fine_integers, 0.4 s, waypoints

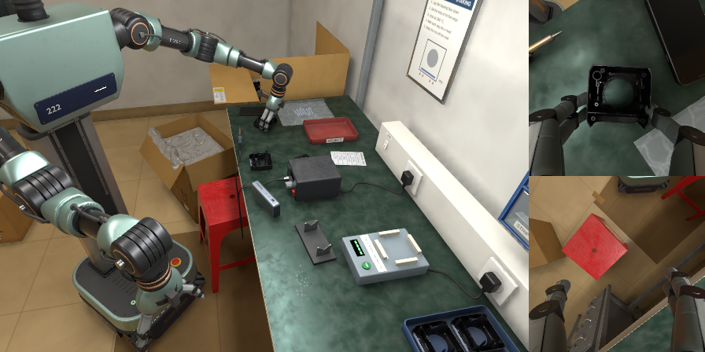R 653 -238 117, 0 0 -100, 0 100 0, 126, tips 0 -75 146, 12 74 147, -12 74 147. L 294 646 22, -26 -4 -97, -14 99 0, 75, tips 0 48 145, 12 -43 147, -12 -43 147. Camera 1005 -404 773, -44 63 -64, 82 57 -1
65299,-23826,11673,-7,31392,29,12610,0,-7488,14559,1152,7362,14675,-1151,7362,14674,29378,64570,2154,2088,-28721,263,7458,0,4844,14529,1152,-4327,14663,-1151,-4320,14660

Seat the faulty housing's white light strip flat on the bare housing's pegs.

65312,-23828,11660,-4,31404,15,12610,0,-7487,14560,1151,7360,14675,-1151,7360,14675,29640,64701,1924,2090,-28723,262,5958,0,3044,14429,1152,-2927,14563,-1151,-2920,14560
